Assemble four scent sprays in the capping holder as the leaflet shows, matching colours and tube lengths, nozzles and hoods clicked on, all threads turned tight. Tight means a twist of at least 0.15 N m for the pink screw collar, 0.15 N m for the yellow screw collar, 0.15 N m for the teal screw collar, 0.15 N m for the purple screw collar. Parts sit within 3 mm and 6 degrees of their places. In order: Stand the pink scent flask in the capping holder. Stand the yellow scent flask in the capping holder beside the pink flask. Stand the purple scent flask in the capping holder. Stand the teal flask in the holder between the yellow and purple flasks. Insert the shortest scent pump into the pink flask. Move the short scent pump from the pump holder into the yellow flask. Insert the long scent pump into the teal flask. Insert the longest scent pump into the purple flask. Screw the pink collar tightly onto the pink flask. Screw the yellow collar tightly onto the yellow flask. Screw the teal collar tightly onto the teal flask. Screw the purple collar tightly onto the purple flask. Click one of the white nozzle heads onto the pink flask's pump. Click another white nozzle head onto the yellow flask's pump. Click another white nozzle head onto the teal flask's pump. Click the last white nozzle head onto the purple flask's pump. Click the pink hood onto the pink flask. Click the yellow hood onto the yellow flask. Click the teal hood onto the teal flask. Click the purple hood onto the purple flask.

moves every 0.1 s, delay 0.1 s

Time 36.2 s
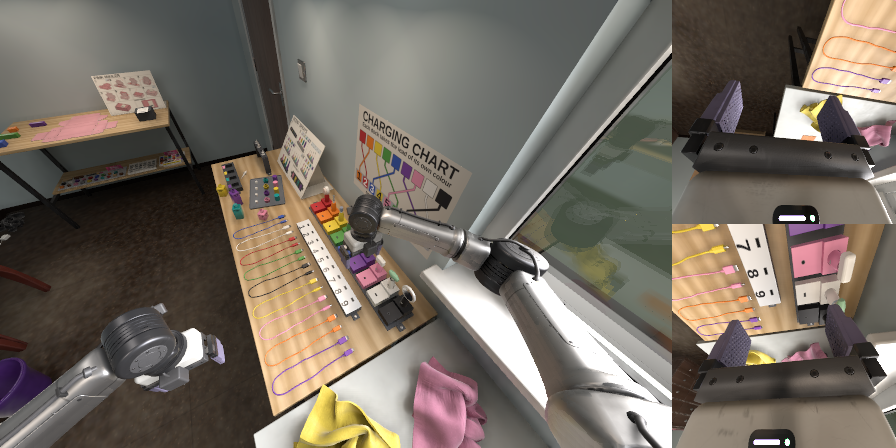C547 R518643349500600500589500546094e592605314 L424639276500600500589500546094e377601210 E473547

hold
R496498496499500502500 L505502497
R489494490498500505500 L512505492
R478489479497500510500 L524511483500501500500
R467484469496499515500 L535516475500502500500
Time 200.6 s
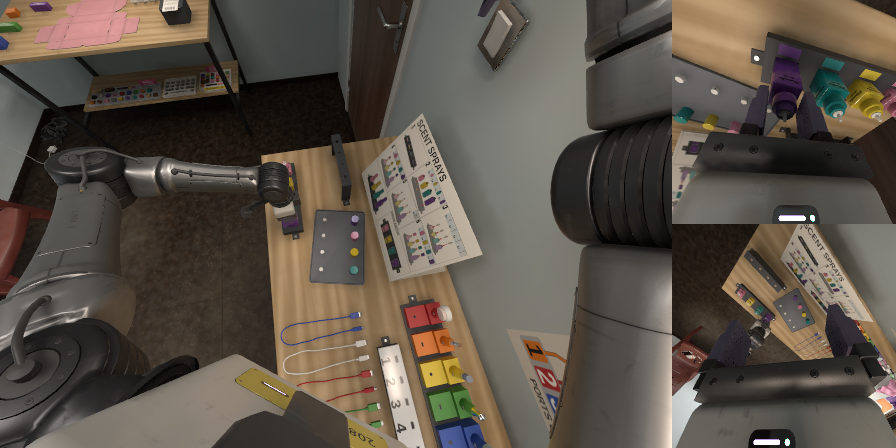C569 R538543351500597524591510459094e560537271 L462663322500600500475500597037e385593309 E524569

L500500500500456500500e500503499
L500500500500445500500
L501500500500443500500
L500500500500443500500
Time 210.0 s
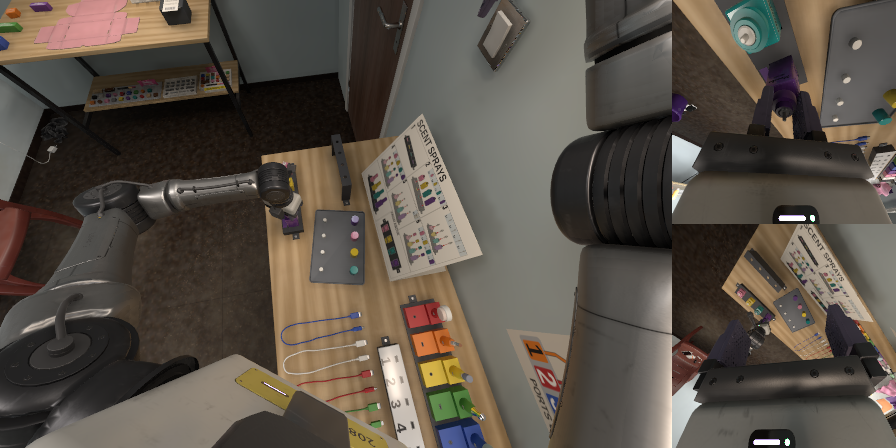C569 R538543351500597524591510459094e560537271 L462664322500600500588500452027e384609300 E524569

L501500500499556500500e500489507
L501500500499556499500
L501500500499556499500
L500500499500555500500
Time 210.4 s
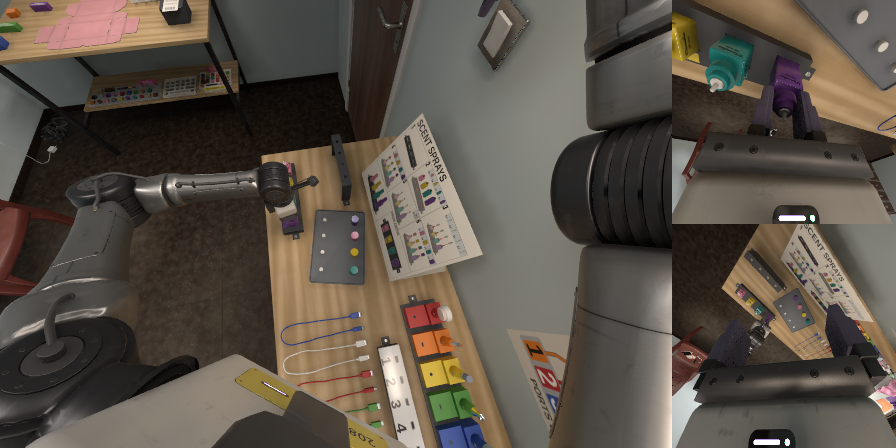C569 R538543351500597524591510459094e560537271 L462663322500600500537500407027e384605303 E524569

L500500499500555500500
L500500499500555500500
L500500500499556500500
L500500499499556500500
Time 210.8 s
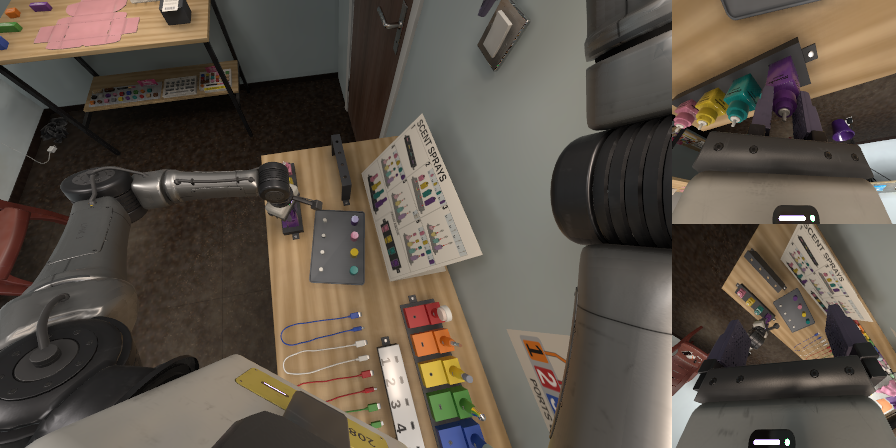C569 R538543351500597524591510459094e560537271 L462663322500600500451500413027e384602304 E524569

L500500499500555500500e501490505
L500500499500555500500
L500500500500554500500
L500500500499548500500
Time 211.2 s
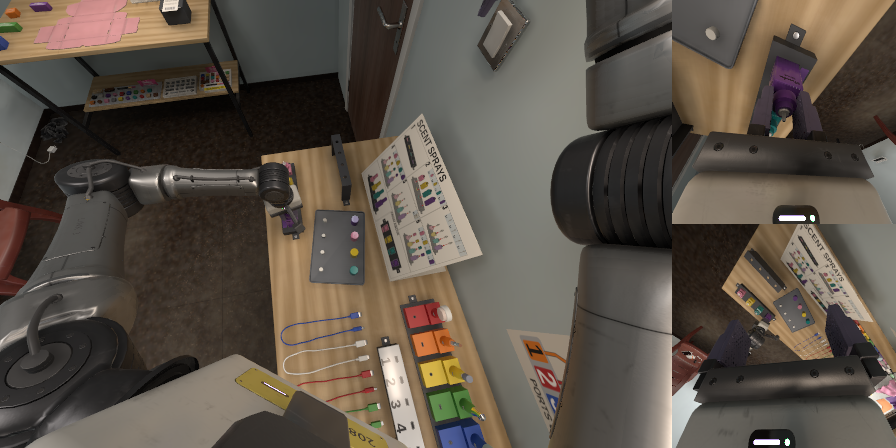C569 R538543351500597524591510459094e560537271 L462664322500600500403500474027e384598306 E524569

L500500499500540500500
L500500499500536500500
L500500500500536500500
L500500501500536500500
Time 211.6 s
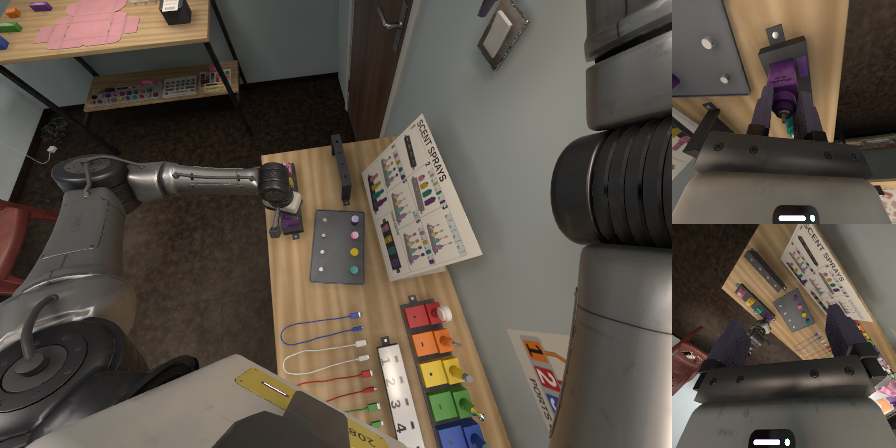C569 R538543351500597524591510459094e560537271 L462664322500600500404500527028e384596307 E524569

L500500500500533500500
L500500500500522500500
hold
hold
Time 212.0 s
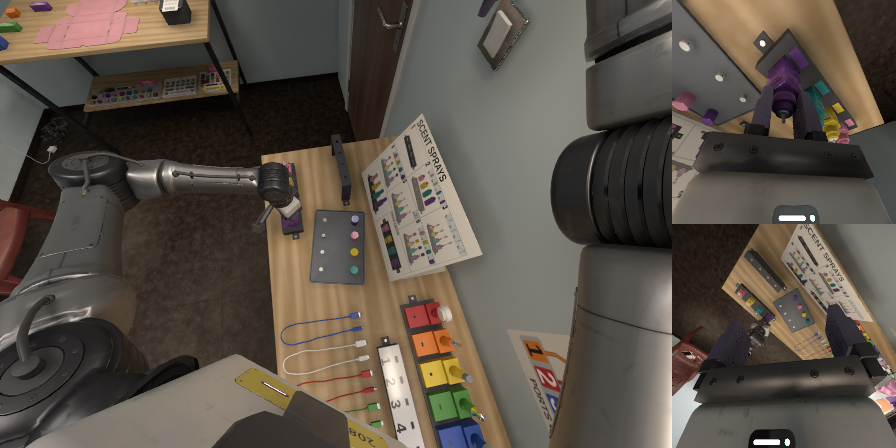C569 R538543351500597524591510459094e560537271 L462664322500600500427500568028e385595308 E524569

hold
L500500500500500500510
hold
hold
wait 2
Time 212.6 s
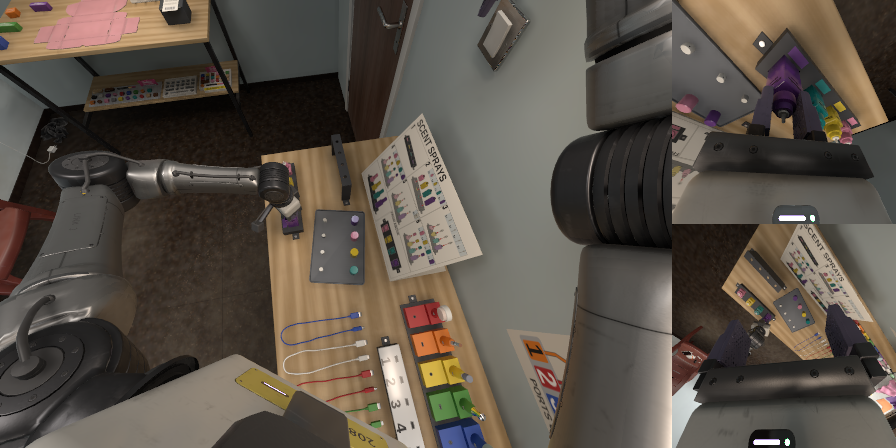C569 R538543351500597524591510459094e560537271 L462664322500600500429500571031e385595308 E524569

hold
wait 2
L500490500
L500480500500498500500
L501471500500486500500
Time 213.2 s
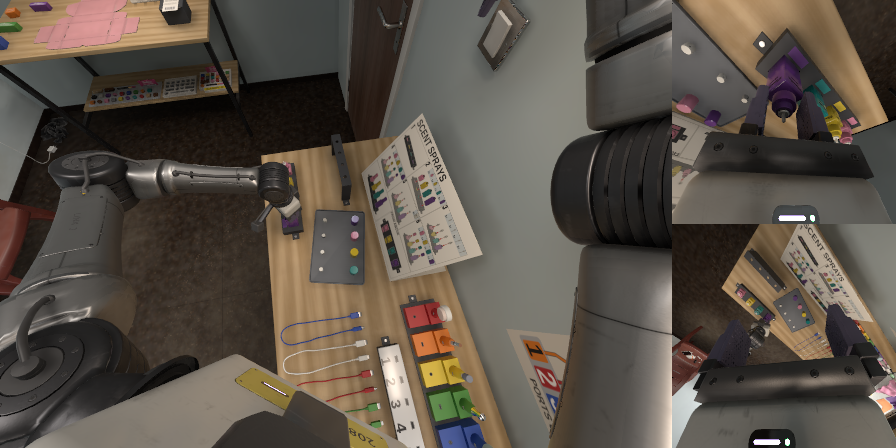C569 R538543351500597524591510459094e560537271 L462663322500600500429500571037e384594308 E524569

L505470501500472500500e500489504
L517479502500463500500
L531490504500459500491
L544503505500458500500
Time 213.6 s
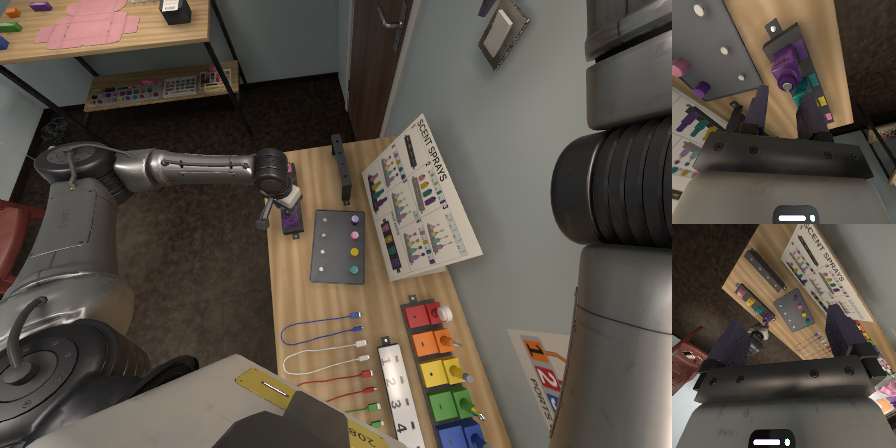C569 R538543351500597524591510459094e560537271 L465651322500600500410500543037e385591310 E524569

L549512505500459500500
L544520504500459500500
L534527504500458500500
L521535503500457500500
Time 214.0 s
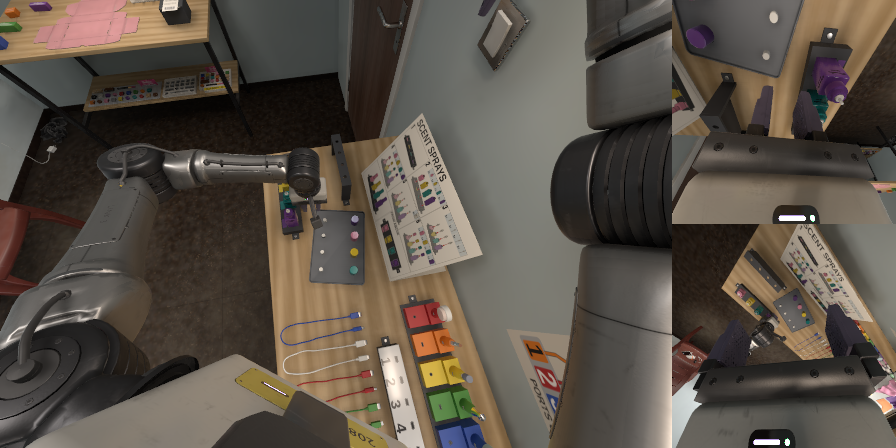C569 R538543351500597524591510459094e560537271 L483655324500600500401500486028e402599315 E524569

L511541501500457500500
L504545500501459500500
L501544500501464500500
L500533500500477500500
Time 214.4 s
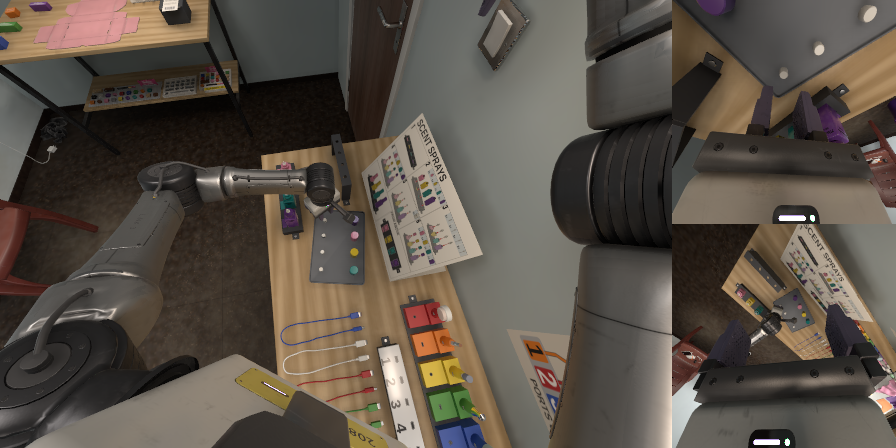C569 R538543351500597524591510459094e560537271 L489671325500600499427499432028e410611312 E524569

L499521500
L499510501501498499500
hold
L500500500
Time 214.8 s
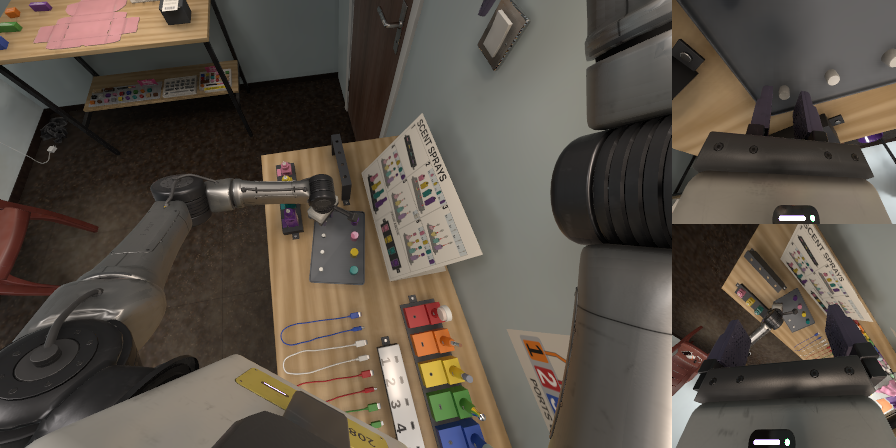C569 R538543351500597524591510459094e560537271 L489682325500600500443500418028e411616309 E524569

hold
hold
hold
hold
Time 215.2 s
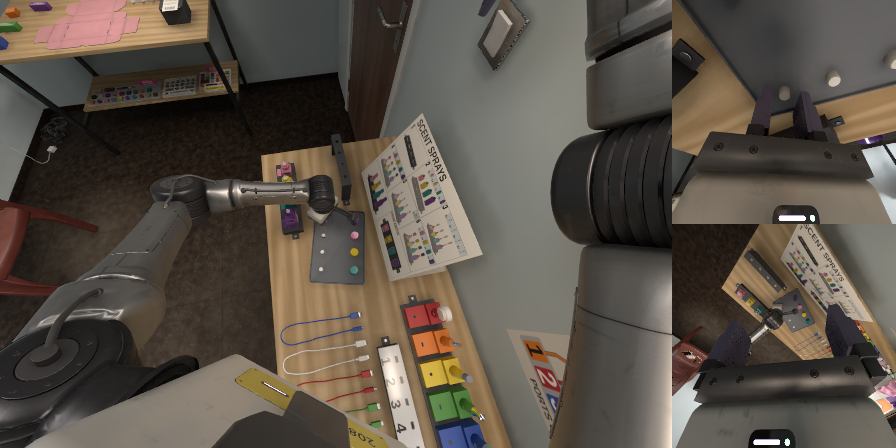C569 R538543351500597524591510459094e560537271 L489682325500600500443500418028e411617309 E524569

L500506500
L500511500
L500512499
L500509499
L500506500
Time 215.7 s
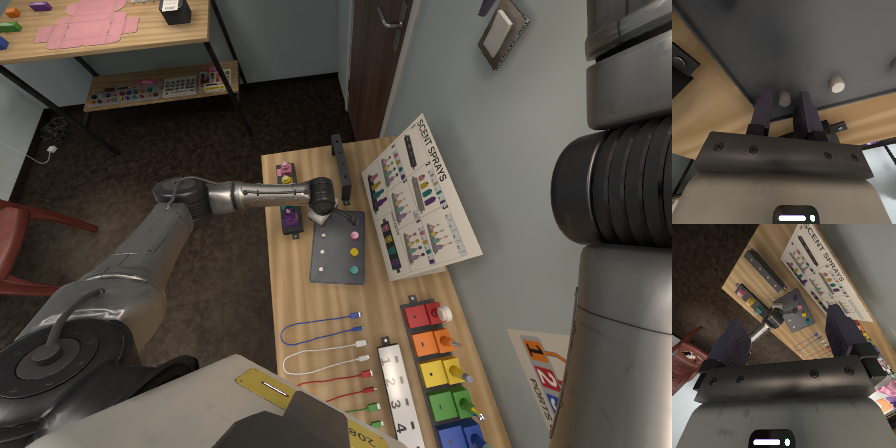C569 R538543351500597524591510459094e560537271 L489684325500600500443500418028e412618308 E524569

hold
hold
L500500500500500500472
hold
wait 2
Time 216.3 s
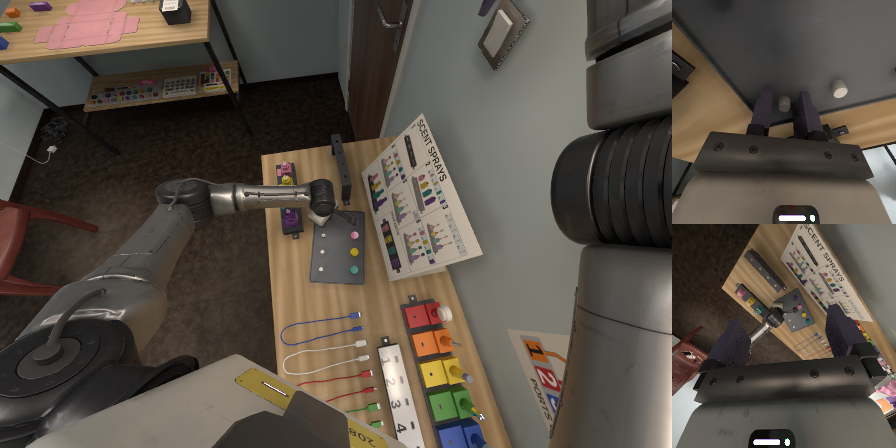C569 R538543351500597524591510459094e560537271 L489686325500600500443500418028e412618308 E524569

hold
hold
hold
hold
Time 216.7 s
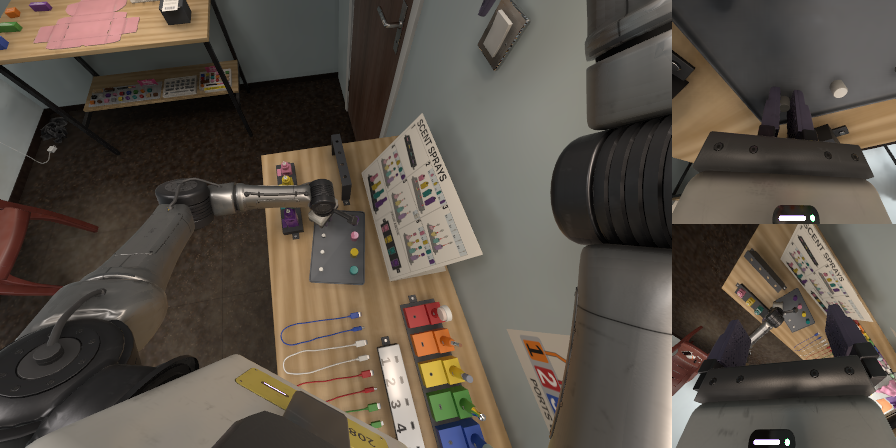C569 R538543351500597524591510459094e560537271 L489686325500600500443500418013e412619308 E524569

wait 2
L500491500e499493504
L499482502
L491474513500498500500
L482471523500496500500
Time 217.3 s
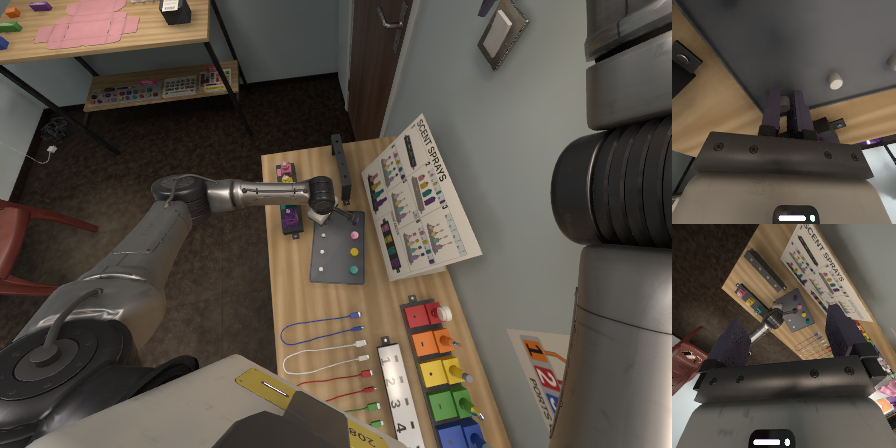C569 R538543351500597524591510459094e560537271 L489682325500600500443500418013e412616309 E524569

L475472532499495500500
L472475537499496501500
L471478539500497501500
L471479539501497500500
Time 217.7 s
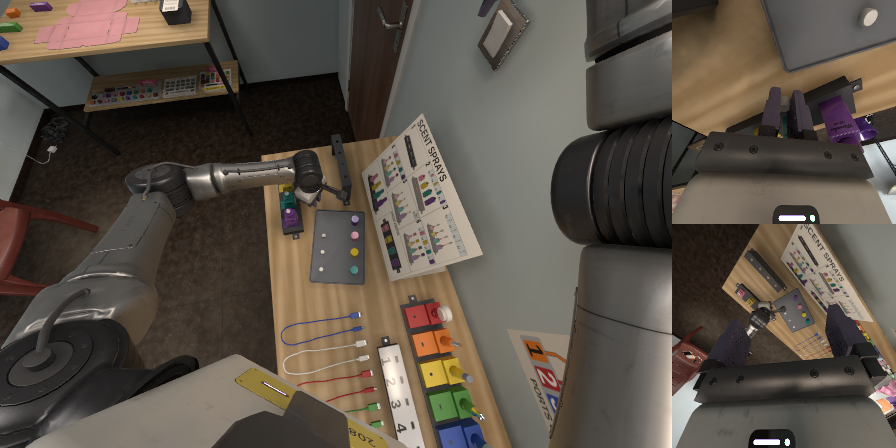C569 R538543351500597524591510459094e560537271 L479671339500600499448499415013e405609311 E524569

L470480539500496500500
L470479539500496500500
L471479540500496500500
L471479539500496500500
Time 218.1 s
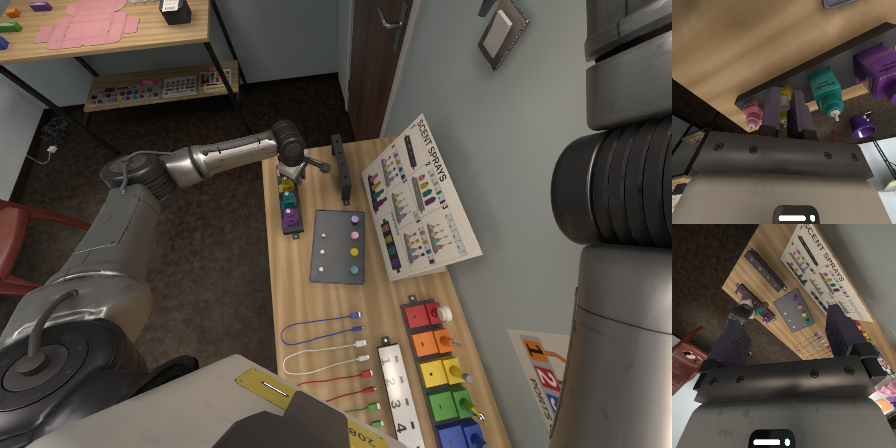C569 R538543351500597524591510459094e560537271 L467662355500600499452500412013e399602312 E524569

L470482540500496500500
L471488538501496500500
L479506528501495500500
L488523515501495501500
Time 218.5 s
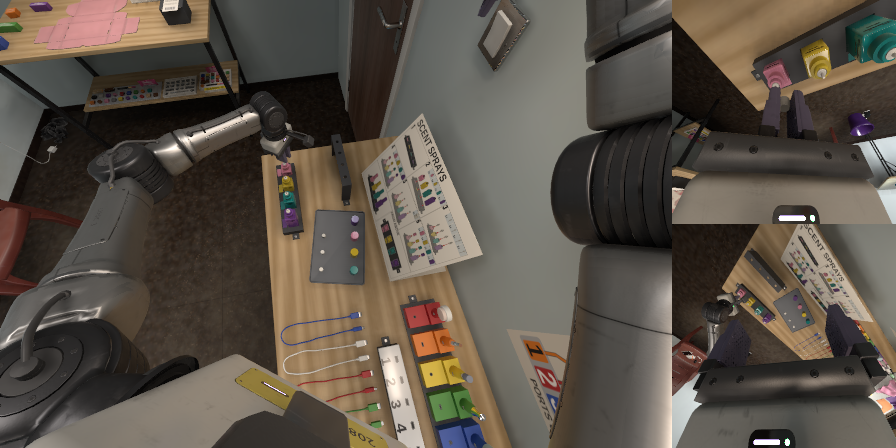C569 R538543351500597524591510459094e560537271 L455656371500600500458500409013e398598314 E524569

L497526505
L500518500
L500509500500500500500
hold
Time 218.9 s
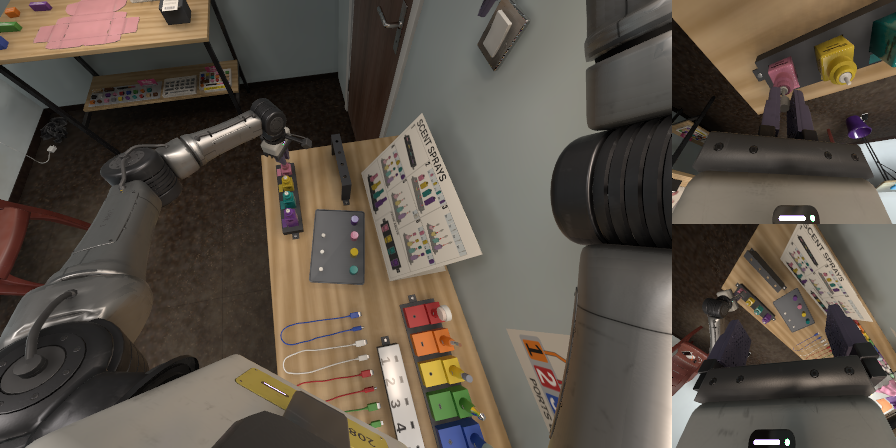C569 R538543351500597524591510459094e560537271 L453664374500600500461500408013e400601314 E524569

hold
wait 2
L500502500
L501503500
L501504500e501498501
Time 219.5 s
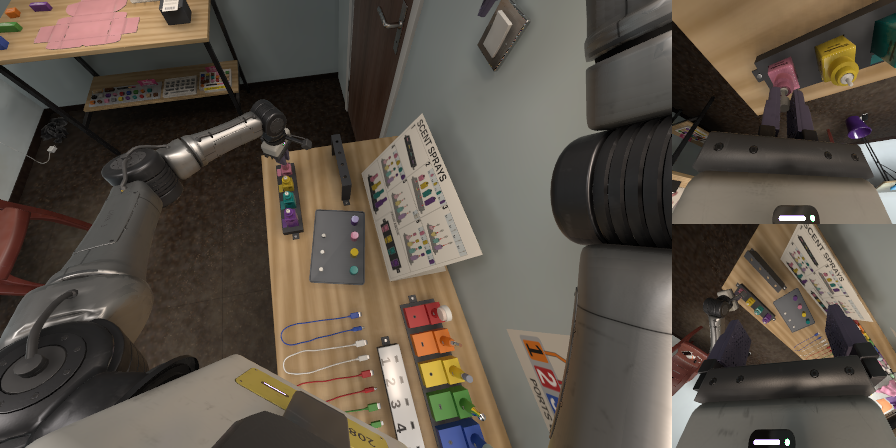C569 R538543351500597524591510459094e560537271 L453665374500600500461500408013e401601314 E524569

L500504500
L499502501500500499500
L499503500
hold
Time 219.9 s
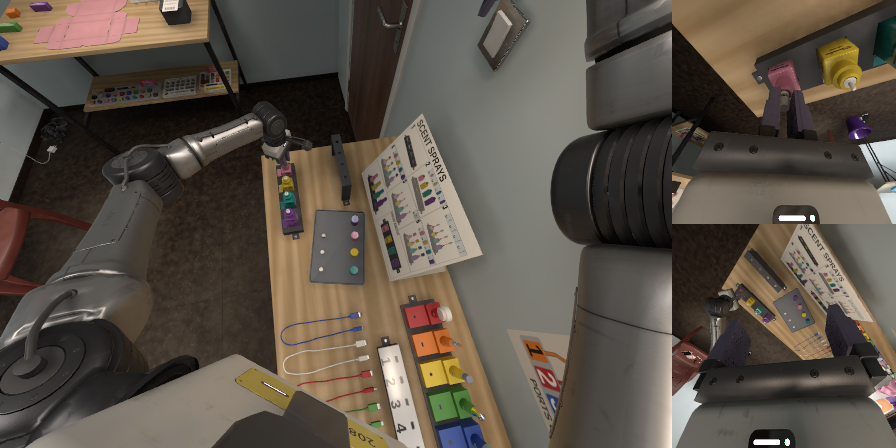C569 R538543351500597524591510459094e560537271 L453666374500600500461500408013e401601314 E524569

hold
hold
L500503500
L500507500
L500508500
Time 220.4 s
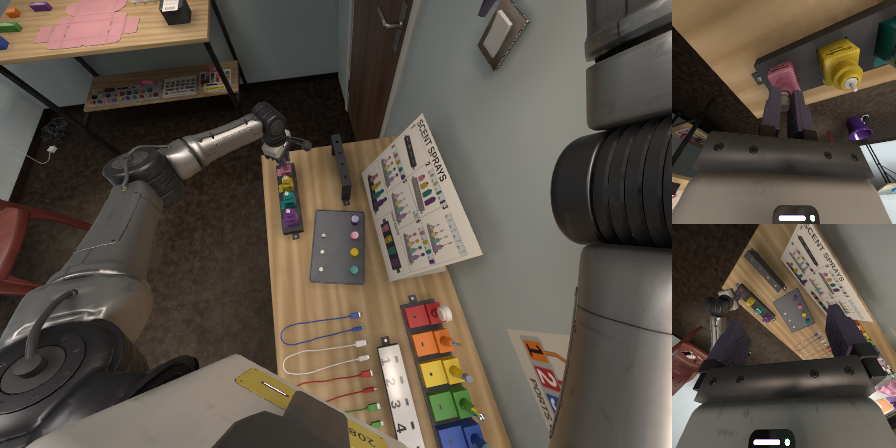C569 R538543351500597524591510459094e560537271 L453667374501600500461500408013e401601314 E524569

L500509499
hold
hold
L500503498
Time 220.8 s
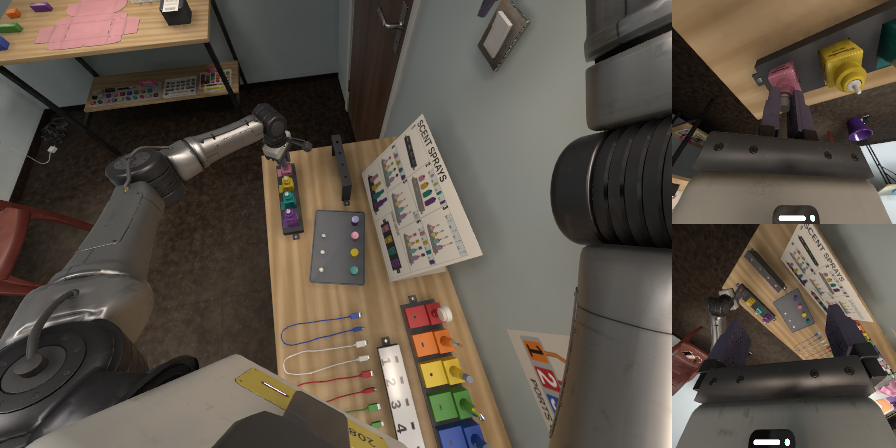C569 R538543351500597524591510459094e560537271 L453668374501600500461500408013e402602314 E524569

L500499498
L500498499
L500498500
hold
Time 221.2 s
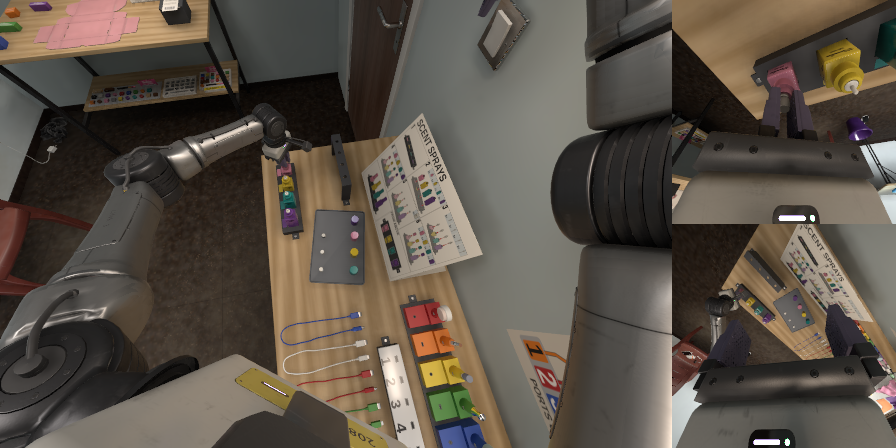C569 R538543351500597524591510459094e560537271 L453668374500600500461500408013e401601314 E524569

hold
L500502500
L500505500
L500508500
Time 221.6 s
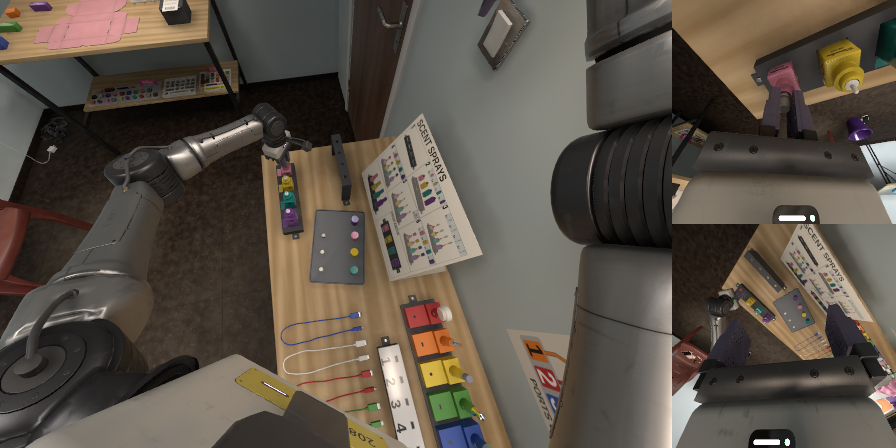C569 R538543351500597524591510459094e560537271 L453668374501600500461500408013e401602314 E524569

L500511499
hold
hold
L500502499
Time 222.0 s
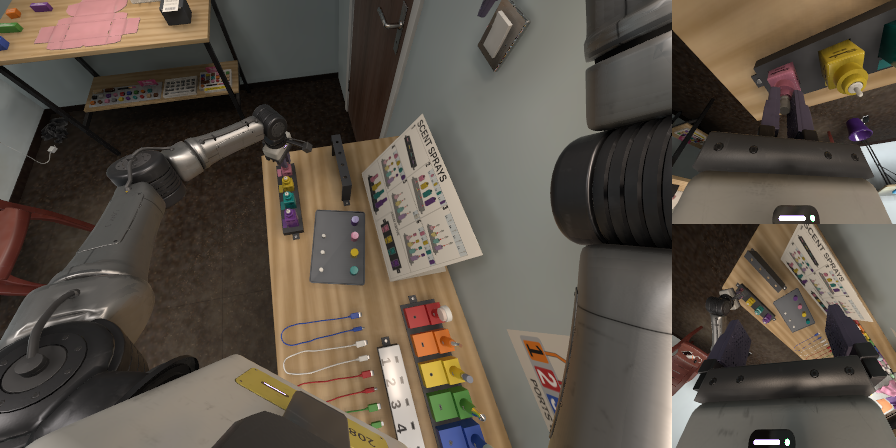C569 R538543351500597524591510459094e560537271 L453669374501600500461500408013e402602314 E524569

L500496499
L501494499
hold
L500498500
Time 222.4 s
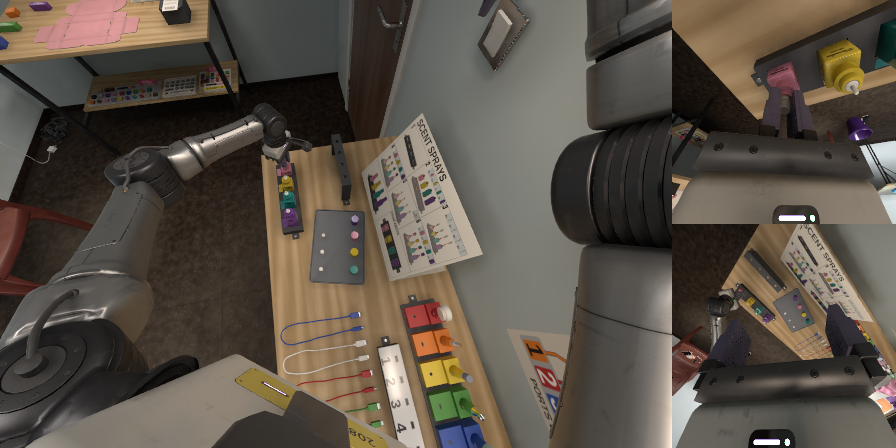C569 R538543351500597524591510459094e560537271 L453667374500600500461500408013e401602314 E524569

hold
hold
L500501500
L500502500500500500510
hold
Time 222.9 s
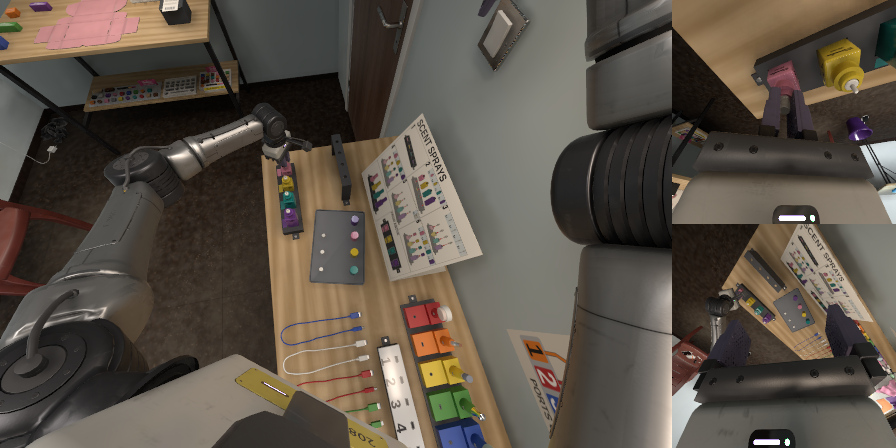C569 R538543351500597524591510459094e560537271 L453668374500600500461500408013e401602314 E524569

hold
hold
hold
hold
L500491500500500500505
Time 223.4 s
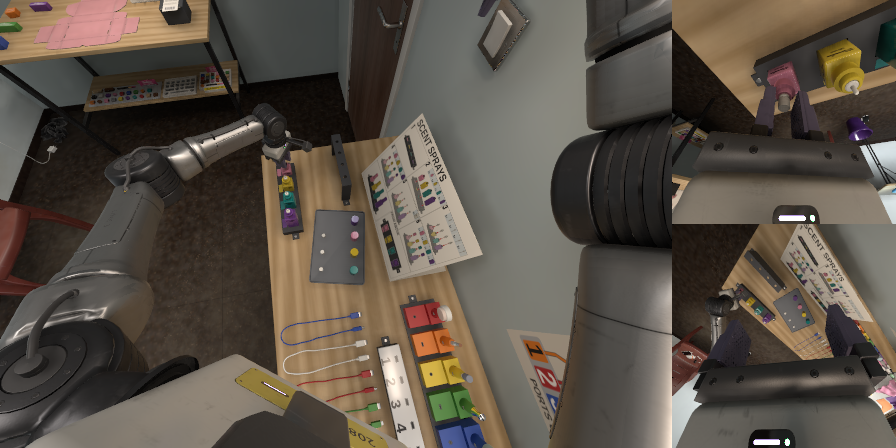C569 R538543351500597524591510459094e560537271 L453668374500600500461500408023e401602314 E524569

L500480500500498500500
L502465497500494500500
L505458491500490500500
L514471476500488500500
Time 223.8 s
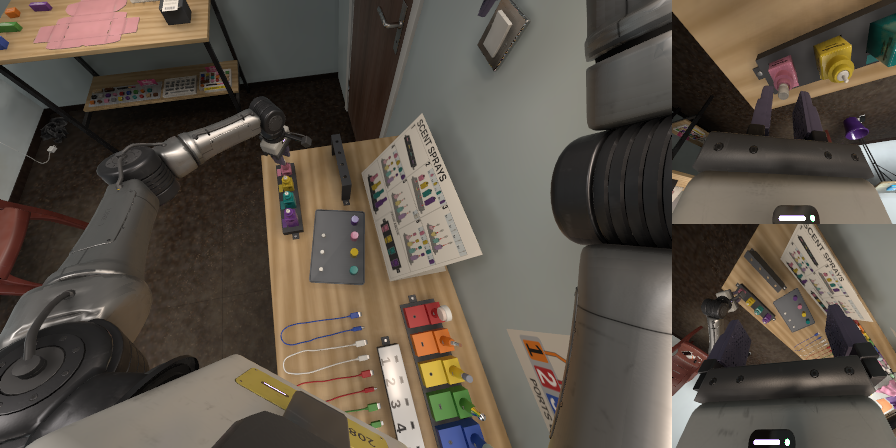C569 R538543351500597524591510459094e560537271 L453660373500600500465500407028e399599314 E524569

L522492461500488500500e491498497
L527510452499490500500
L528516451499491500500
L527519453499491500500
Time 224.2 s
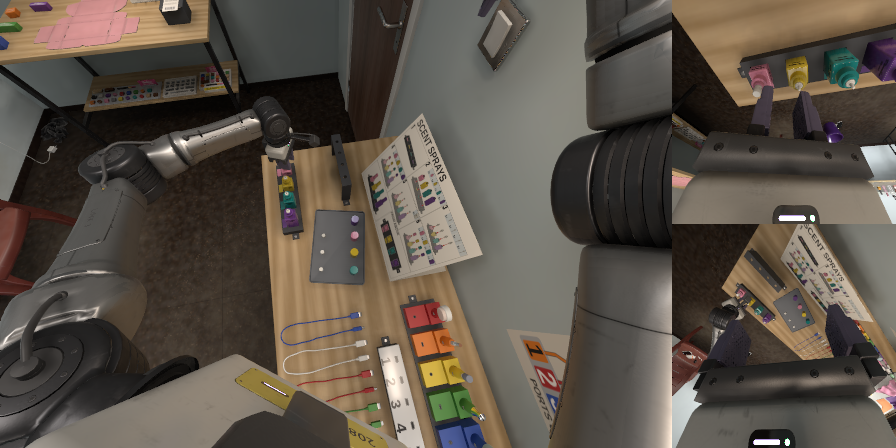C569 R538543351500597524591510459094e560537271 L461654360500600501480501402028e395597313 E524569

L527519453499491500500
L526520453500491500500
L526520453500491500500
L527519454500491500500
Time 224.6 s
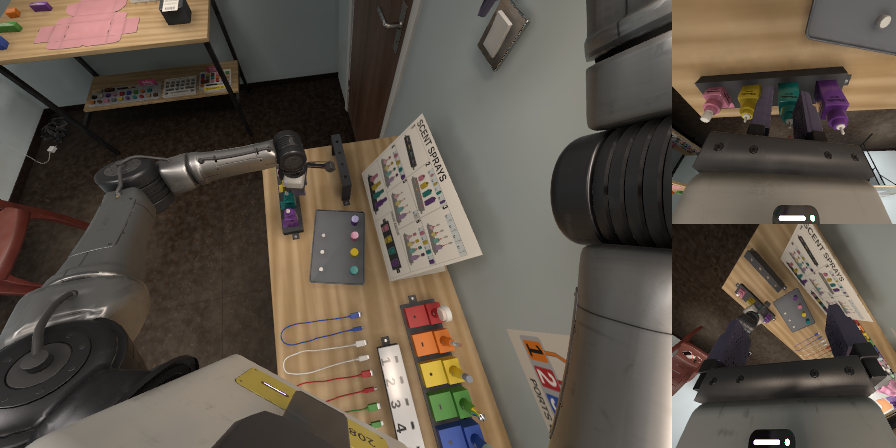C569 R538543351500597524591510459094e560537271 L472662340500600500493500400028e396604310 E524569

L527519454499491500500
L526520454499492500500
L524522456500492500500
L519523466500491500500
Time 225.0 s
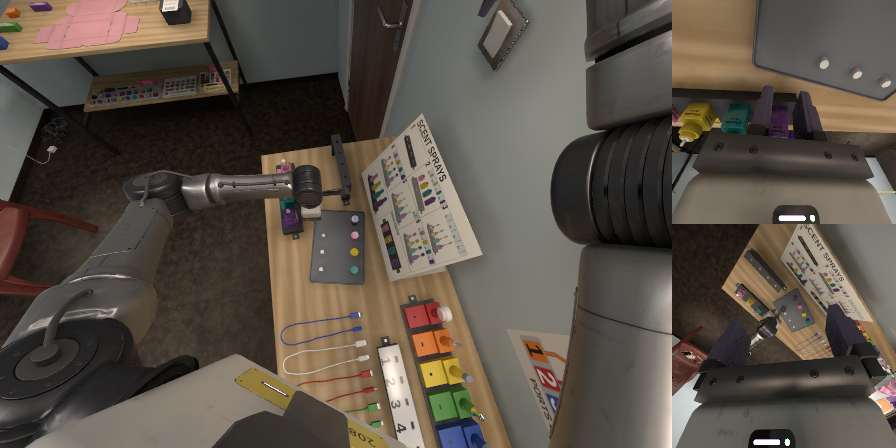C569 R538543351500597524591510459094e560537271 L481669323500600500505500400028e403613308 E524569

L513524478500491500500
L506522490500494500500
L502517497
L500509500
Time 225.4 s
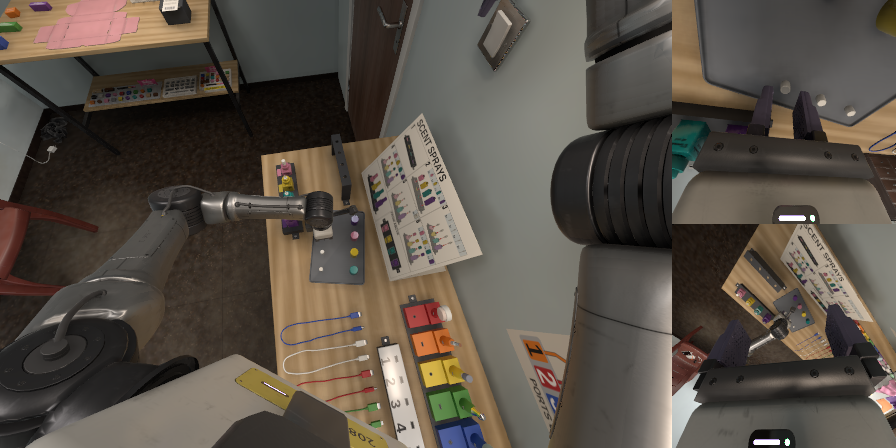C569 R538543351500597524591510459094e560537271 L489679310500600500517500401028e408621305 E524569

hold
L500500500
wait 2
L500506500
L500511500
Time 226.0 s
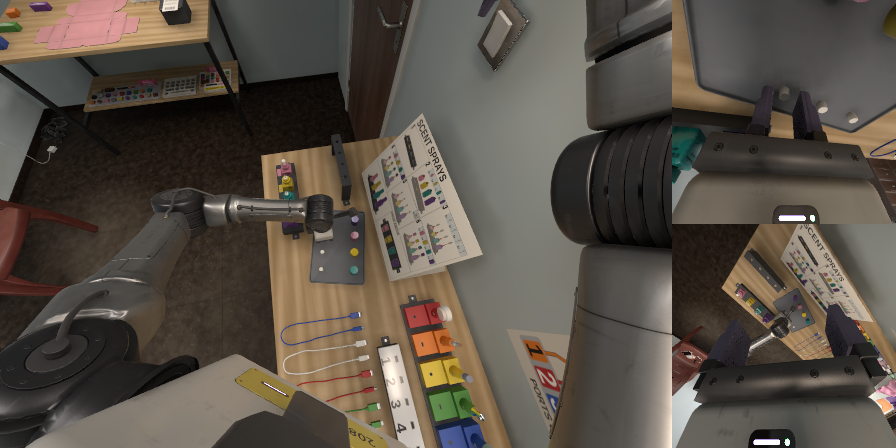C569 R538543351500597524591510459094e560537271 L489682310500600500517500402028e408622304 E524569

L500512500
L500509500
L500505500
hold
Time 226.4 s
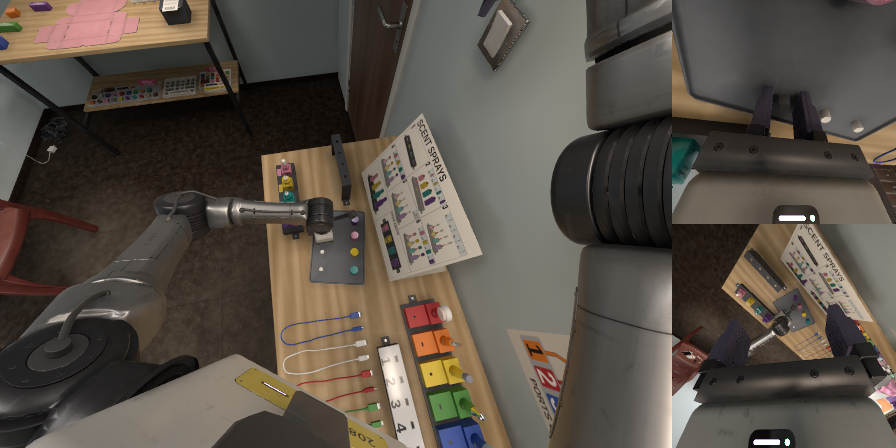C569 R538543351500597524591510459094e560537271 L489686310500600500517500402028e409624303 E524569

hold
L500500500500500500473
hold
hold
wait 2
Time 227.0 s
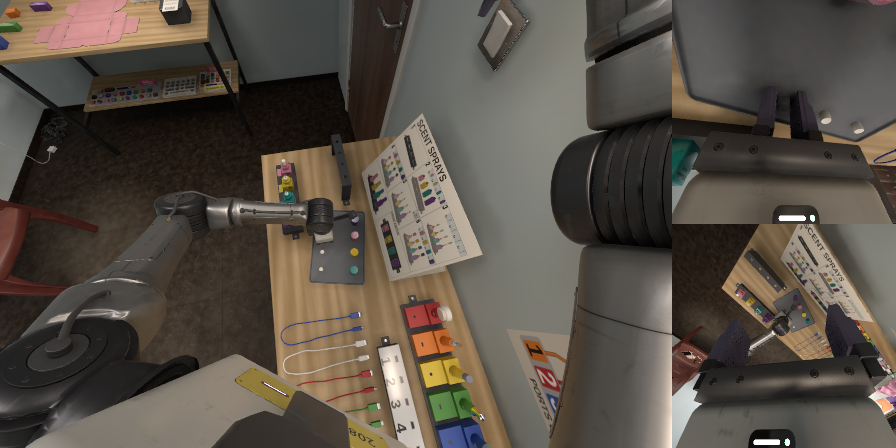C569 R538543351500597524591510459094e560537271 L489686310500600500517500402016e409624303 E524569

hold
hold
hold
L500492500
L499482501500499500500e497491506
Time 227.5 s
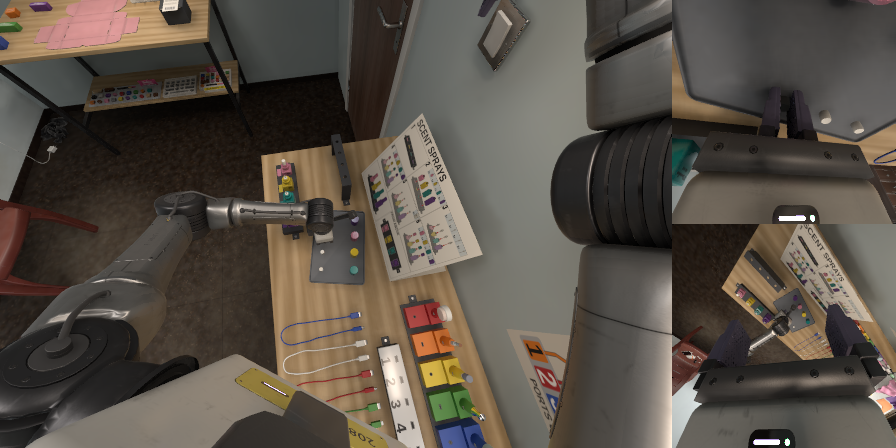C569 R538543351500597524591510459094e560537271 L489686310500600500517500402013e409624303 E524569

L495470507500497500500e493484509
L490463514500495500500
L483463525500494500500
L477470533499495500500
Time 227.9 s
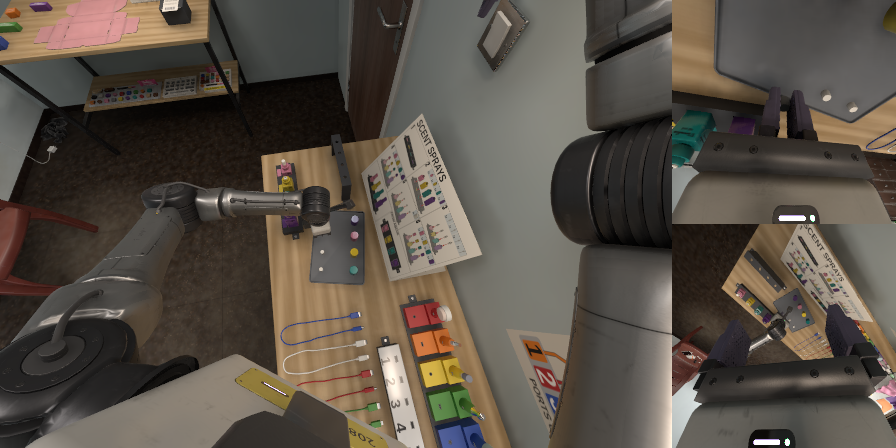C569 R538543351500597524591510459094e560537271 L486674314500600500522500402013e406619306 E524569

L473475538500496500500
L472477539500496500500
L472478539500496500500
L472479540500495500500
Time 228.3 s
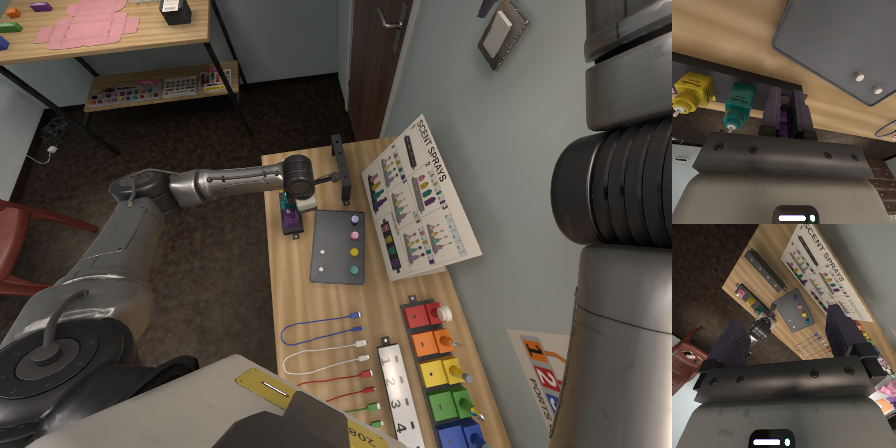C569 R538543351500597524591510459094e561537271 L476664328500600500527500404013e397610308 E524569

L472479540500495500500
L471480540500496500500
L471482541501496500500
L472489539501495501500
